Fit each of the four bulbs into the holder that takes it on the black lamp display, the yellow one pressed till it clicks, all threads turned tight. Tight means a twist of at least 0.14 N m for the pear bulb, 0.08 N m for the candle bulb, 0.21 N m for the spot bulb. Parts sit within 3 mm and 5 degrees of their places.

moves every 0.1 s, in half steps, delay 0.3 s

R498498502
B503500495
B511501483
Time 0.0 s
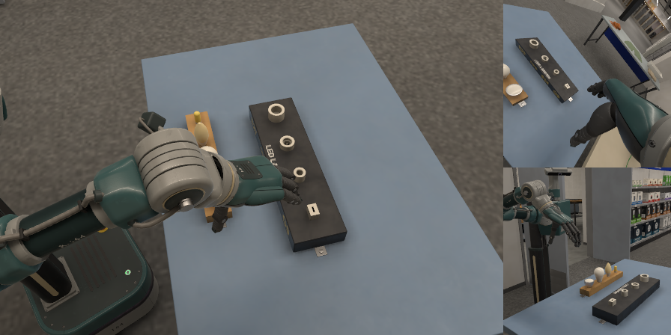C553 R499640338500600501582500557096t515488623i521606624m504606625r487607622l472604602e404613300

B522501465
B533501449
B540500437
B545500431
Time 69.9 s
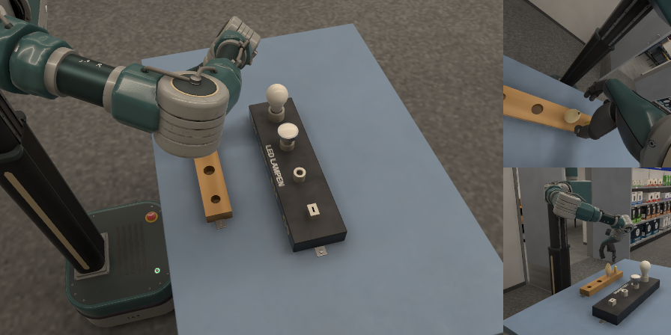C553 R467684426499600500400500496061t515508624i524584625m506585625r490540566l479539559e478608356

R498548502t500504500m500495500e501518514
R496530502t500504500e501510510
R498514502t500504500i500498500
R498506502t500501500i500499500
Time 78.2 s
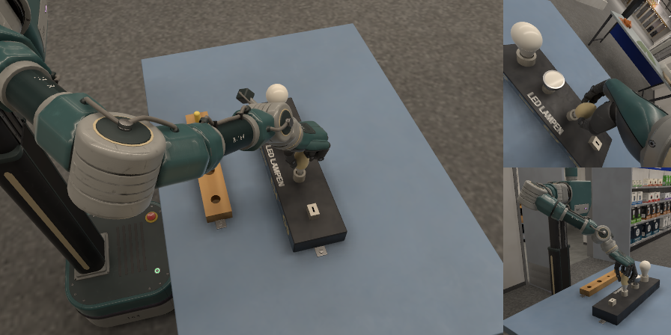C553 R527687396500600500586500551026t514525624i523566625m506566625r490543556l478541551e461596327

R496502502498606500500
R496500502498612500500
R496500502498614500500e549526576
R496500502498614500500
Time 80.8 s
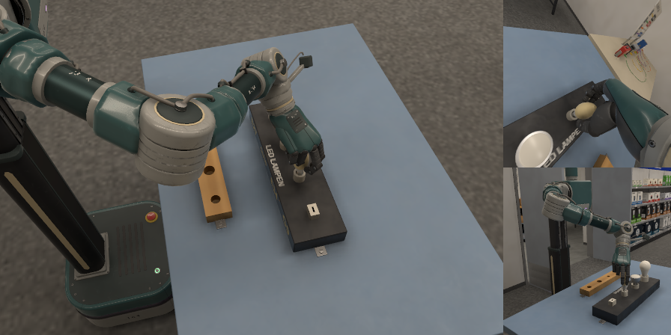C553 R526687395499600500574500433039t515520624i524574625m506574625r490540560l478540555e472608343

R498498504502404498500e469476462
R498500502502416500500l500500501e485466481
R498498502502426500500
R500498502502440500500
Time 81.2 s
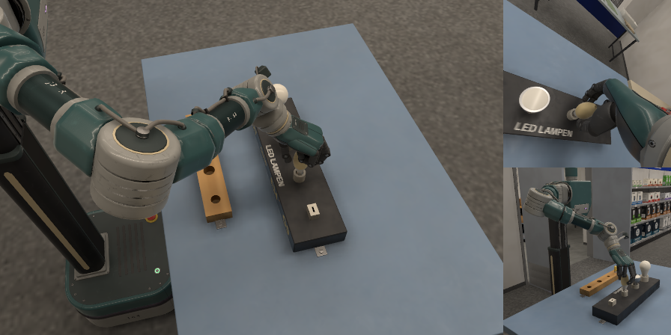C553 R526687396499600499600501507039t515520624i524574625m507574625r490540565l478540558e463603329

R500496500502454498500
R500498500500460498500l501499501
R500498500500460500500e500508500
R500498502500460500500
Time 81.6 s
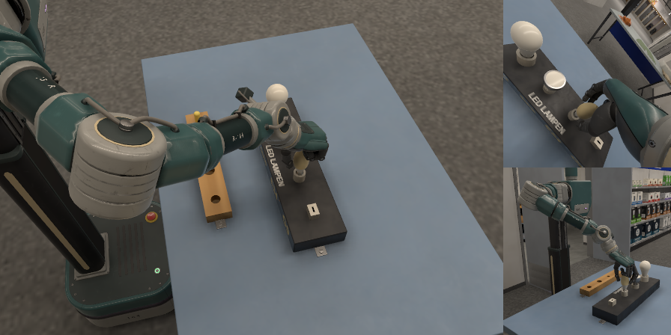C553 R526687396499600499584501554039t515520624i524574625m507574625r490540566l478540559e461596327

R496500502500452500500
R496498504500442500500e492572495
R496498504500434500500e496580504
R496498500500426500500e505572518
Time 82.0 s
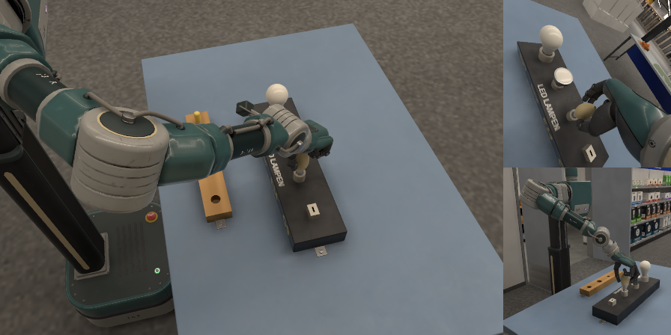C553 R527687396500600500562501578039t515520624i524574625m507574625r490540566l479539560e462596328

R496498502500410498500
R496498502500396500500
R498498504500388500500
R498498504500386500500
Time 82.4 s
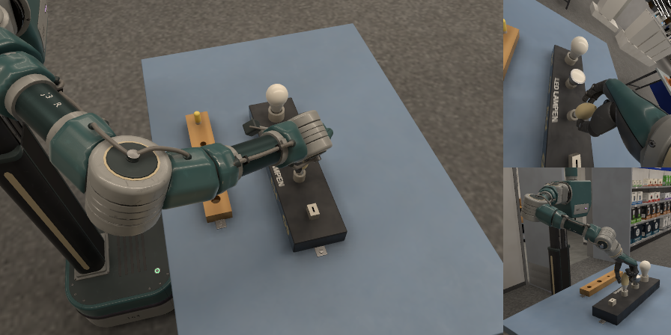C553 R526687396500600499520501598039t515520624i524574625m507574625r490540566l479539560e461610328

R496498502498386500500e560504615
R496496502498388500500e552490616
R498494500498388500500
R498496500496396500500
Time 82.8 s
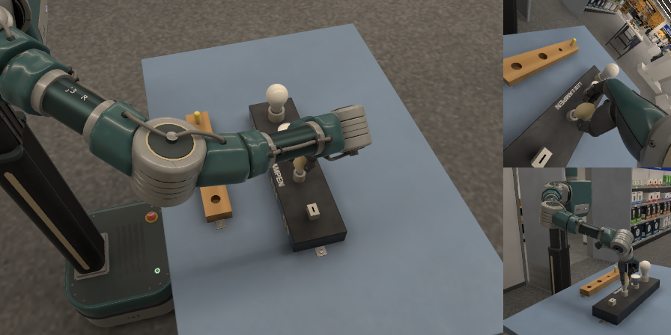C553 R526687396500600501446499584039t515520624i524574625m507574625r490540566l479539560e471616345

R498496500496422500500
R500496498496450498500e511490539
hold
R498496500498492498500
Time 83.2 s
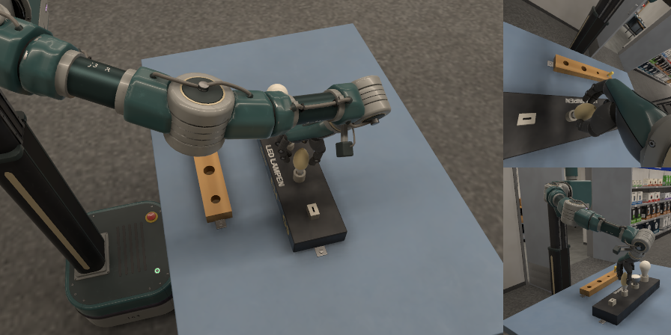C553 R525687396499600502402499521039t515520624i524574625m507574625r490540566l479539560e480615365

hold
R498498502498500500500
hold
hold
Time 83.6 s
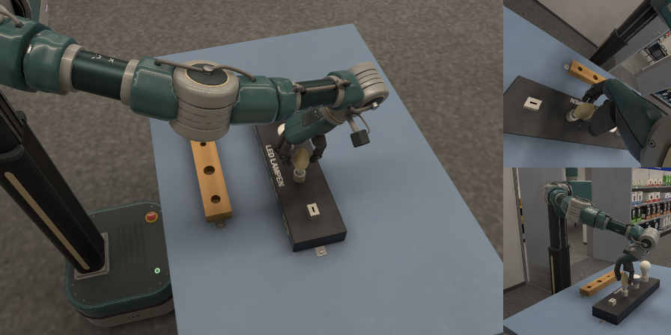C553 R526687396500600501400500499039t515520624i524574625m507574625r490540566l479539560e481614368

R496498500t500504500i500496500m500496500
Rt500505500i500495500m500495500
Rt500505500m500495500
Rt500499500i500495500m500495500
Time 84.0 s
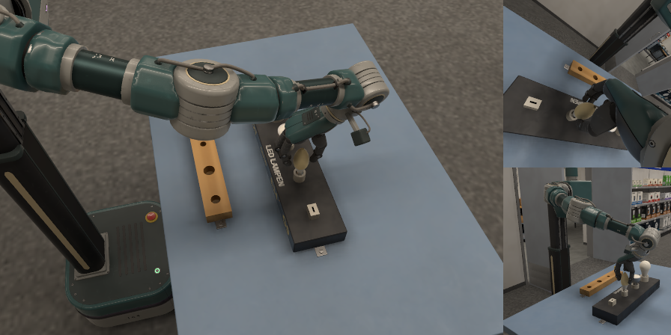C553 R526687396499600500400499499039t515520624i524574625m507574625r490540566l479539560e481614369

Rt500499500i500495500m500495500
Rm500495500
Rt500502500i500499500m500499500
Rt500510498i499497499m499497498r500501499l500500499
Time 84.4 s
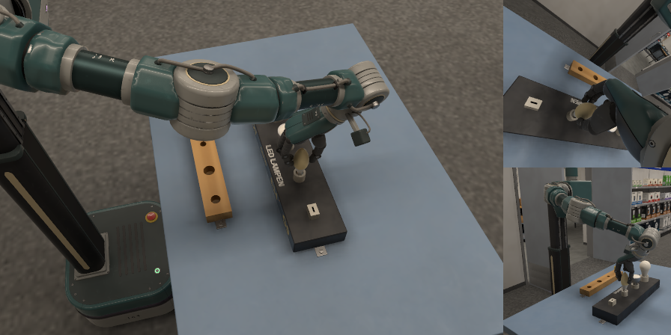C553 R526687396500600500400500499031t515523625i524569625m507568625r490540566l479539560e481614369

Rt501517496i499494498m499494497r500500497l500500497
Rt501519495i499491497m499491496l501500497
R496498502500508500500r500500497
R496498502500528500500i499490498m500491497r500500497l501501497
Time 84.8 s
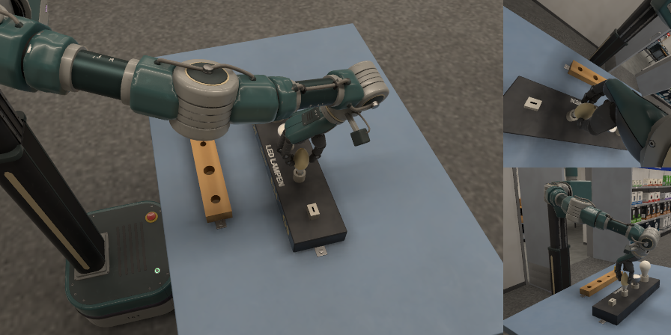C553 R526687396500600500400500499028t515523624i524566625m506566625r490540565l479539559e481614369

R496498502500554498500t502518496i498491498
R496498504500582498500r500500497
R496500502500602500500r500500497l500500498e474504422
R498500502502610500500
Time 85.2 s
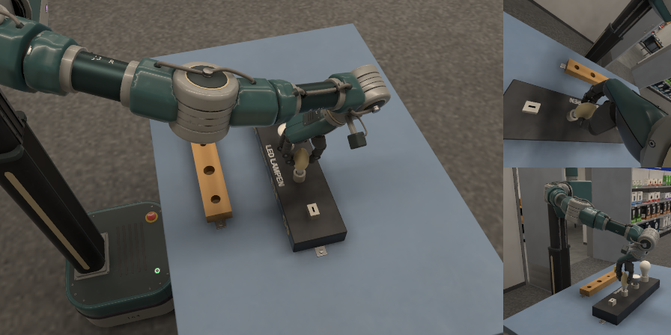C553 R526687396499600500400499507026t515524624i524566625m506566625r491540562l479539556e481614368

R498500502502612498500t501518495r499501498l500500498
R498500502500614498500e444496394
R498500502500612500500
R498500502502610498500r500501499l500501499e448478418
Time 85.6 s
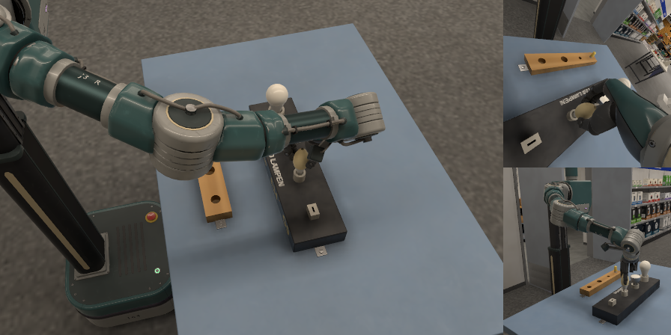C553 R526687396500600500434500575026t515524624i524566625m506565625r491540558l479540553e475615352

R498500502502604498500
R498500502500584498500e469458456
R498500502500564498500r500501499l500501499e490450479
R498500502500556498500e502442494
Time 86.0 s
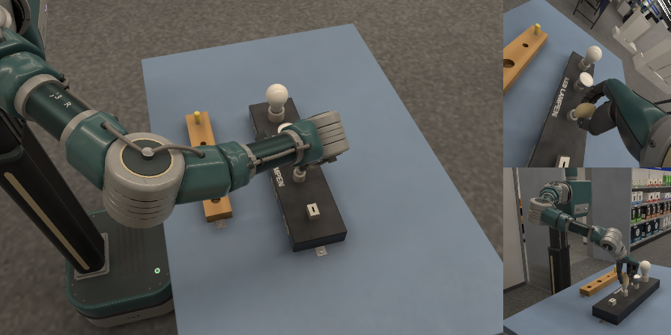C553 R526687396499600500508500600026t515524624i524566625m506565625r490541557l479540552e464612332

R498500502500554500500
R496500502500550500500
R496500502500546500500e502478500
R496500502500544500500
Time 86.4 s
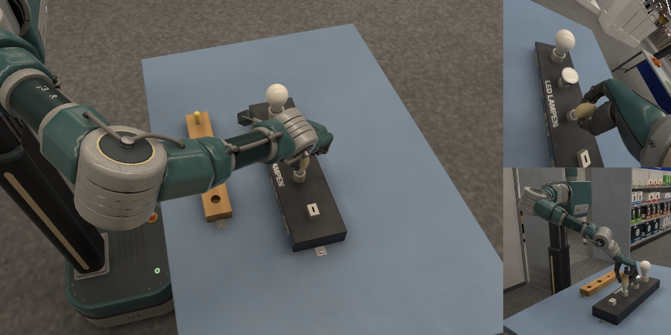C553 R527687396500600500554500584026t514524624i524565625m506565625r490542556l478542551e460602326

R496500502500546500500
R496500502500548500500
R496500502498560502500e500522500
R496500500498576500500
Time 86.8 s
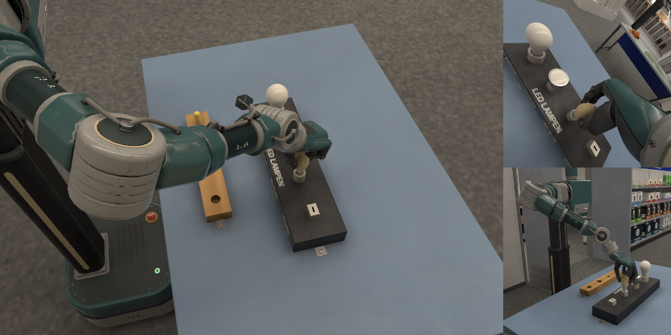C553 R527687396500600500578500563026t514524624i523565625m506566625r490542556l478542551e461596327

R498500500498590500500
R498500500500602500500e535526545
R496500500500610500500
R496500500498612500500e549522572
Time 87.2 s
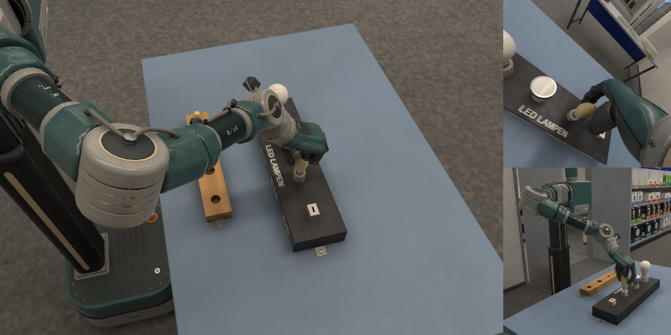C553 R527687396500600500598500520026t514525624i524566625m506566625r490542556l478542551e461601327

R496500500498614502500
R496498500498614502500e544528583
R496498500498614502500
R496498502498612502500e528528576
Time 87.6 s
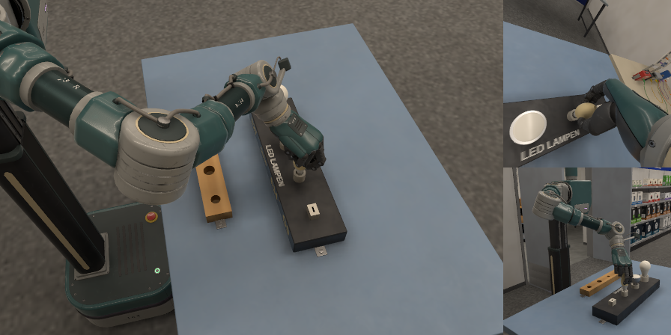C553 R527687396500600501584500446026t514524624i524566625m506566625r490542556l478542551e469606337

R494498502500602502500
R494498502500576502500
R494498502500548502500
R494498502500522502500
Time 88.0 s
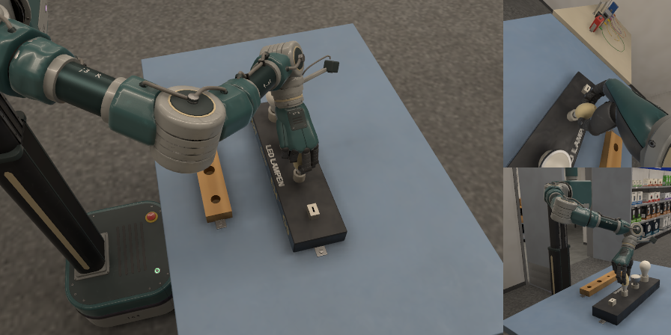C553 R527687395501600501529500404026t514524624i523565625m506566625r490542556l478542551e476612353

hold
hold
Rt502511497i499494498m500495498r500501500
R496496502t500502500i500499500m500499500r500501500
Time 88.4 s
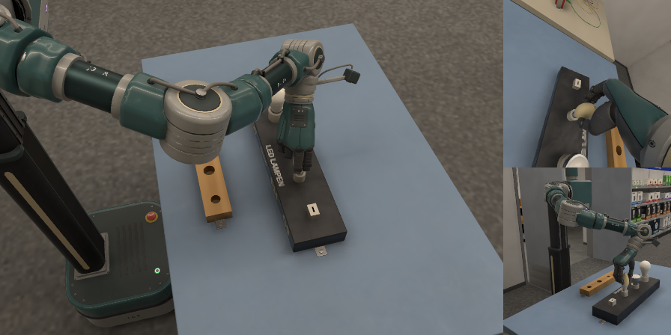C553 R526687395500600500490500401026t514524624i524566625m506566625r490542556l478542551e478616360

Rt499499500i500501500m500501500r500499500
R496498502500496500500t499499500i500501500m500502500r500499500
R498500502500476500500t499498500i500502500m500502500
R498500502500452500500t500498500i500502500m500503500e496480476
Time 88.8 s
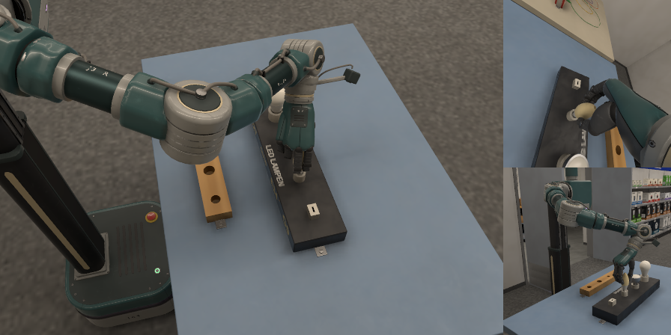C553 R526687395500600500490500400028t515523624i524566626m506566625r490543556l478542551e478616360

R500498502500422500500t500496500i500506500m500506500r500499502l500499502
R500498502500400500500t500498500r500499504l500499503
R498498502500390500500l501498506e471472426
R498498502500388498500r500499506l500499504
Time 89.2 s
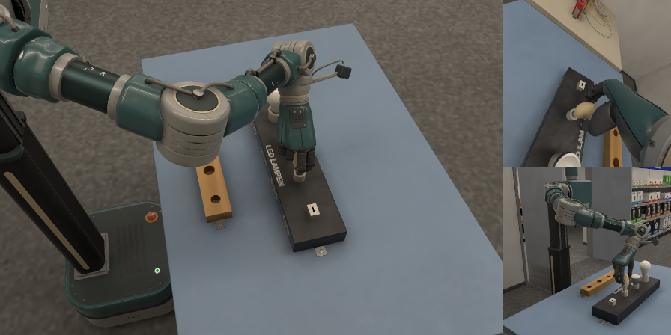C553 R526687395499600500507500400032t514521624i524569626m506569625r490542556l478542551e478614357

R498498502500388498500e460472423
R498500502500388500500t501501500r500500504l500500502
R498498504502388500500r500500502
R498498504502392500500r500500502e454480440
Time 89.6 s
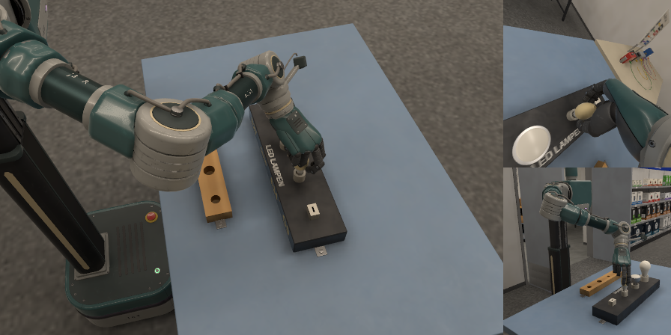C553 R526687396500600500580500441039t514519624i524574626m506574625r491540562l478540556e472608343

R498496502502404498500l500500502e469468460
R498498502502416500500
R500500502502426500500e498464494
R502496502502440500500l501500501
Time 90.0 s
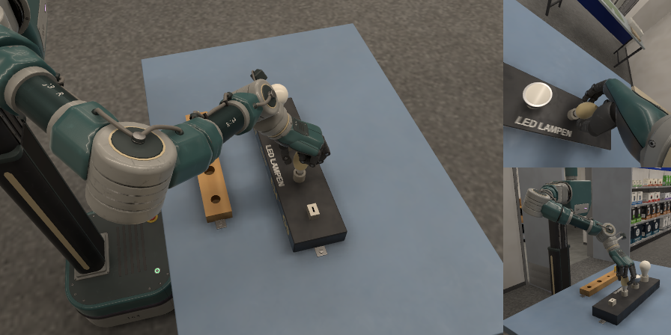C553 R526687396499600499599501515039t515520624i524574626m506574625r491540565l478539558e463603329

R500496500502452500500
R498498500502460500500e506492506
R500498502500462498500
R498500502500460498500
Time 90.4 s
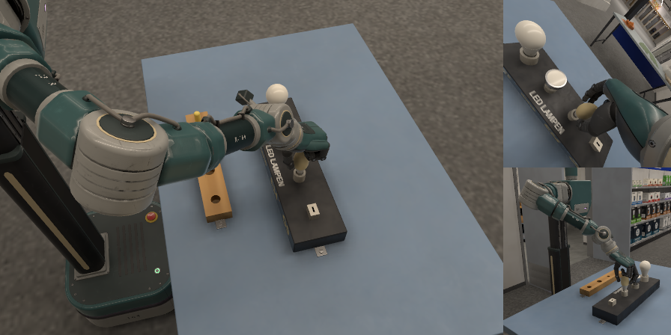C553 R526687396499600499582501558039t515520624i524574626m506574625r491540566l478539560e462596327

R498498502500452498500
R496498502500442500500e485578489
R496498502500434500500
R494500500500426500500
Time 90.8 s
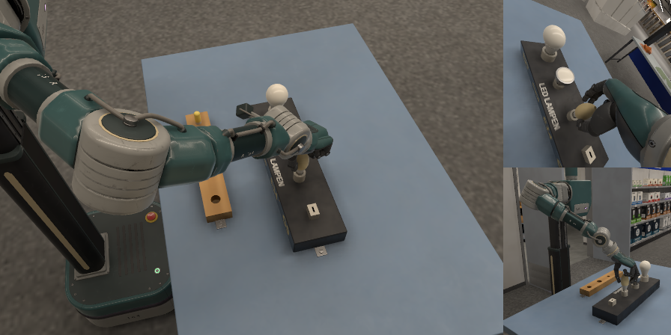C553 R527687396500600500562500578039t515520624i524574626m506574625r491540566l479539560e462596328

R498496504500410500500
R496498504500396500500
R498498504500388500500
R496500502500386500500e558516605
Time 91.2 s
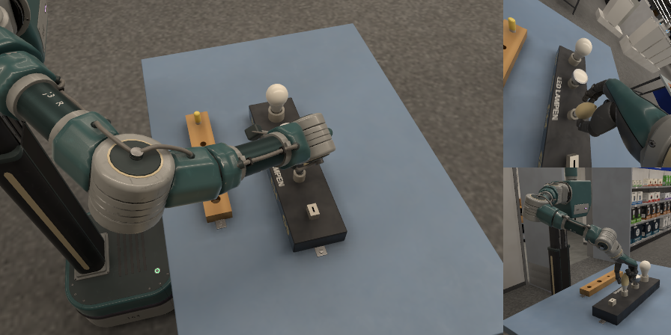C553 R526687396500600500513500599039t515520624i524574626m506574625r491540566l479539560e462608329

R496498502498386500500
R498496500498388500500
R496498500496388500500
R496498500496396500500e527492594
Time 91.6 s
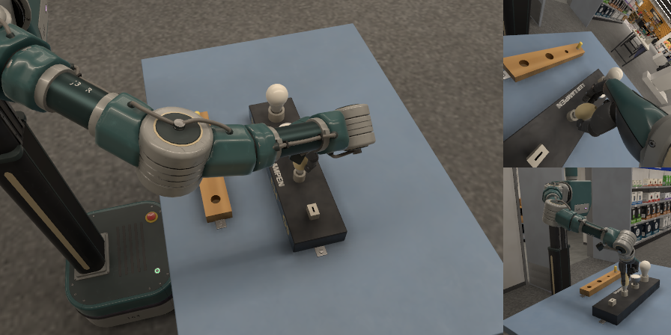C553 R526688396500600502438499578039t515520624i524574626m506574625r491540566l479539560e472614345

R498496498496422498500
R500494498496450498500
R498496498496476500500
R498498500
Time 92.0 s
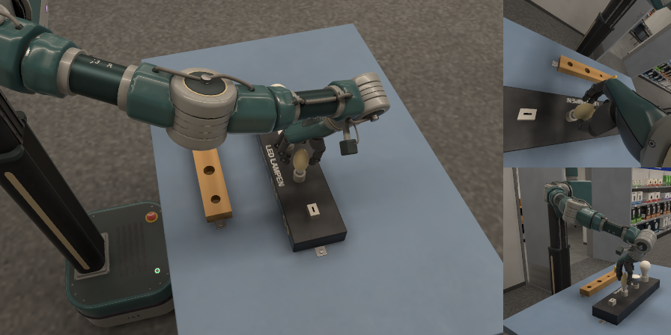C553 R525688396499600502401499514039t515520624i524574626m506574625r491540566l479539560e480614365

hold
hold
R496498500500500498500
Rt500501500i500498500m500499500
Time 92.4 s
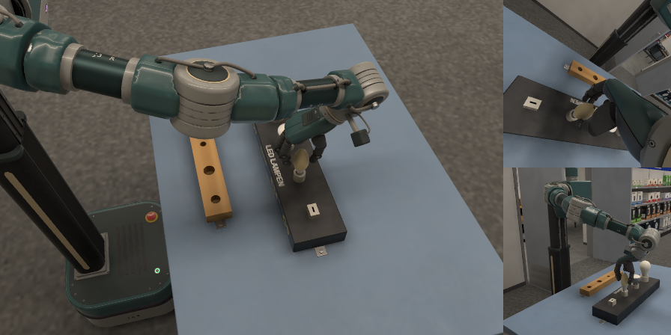C553 R526687396499600500400499499039t515520624i524574626m506574625r491540566l479539560e481613369

Rt500505500i500494500m500495500
hold
Rt499505500i500494500m500495500
Rt499499500i500494500m500495500
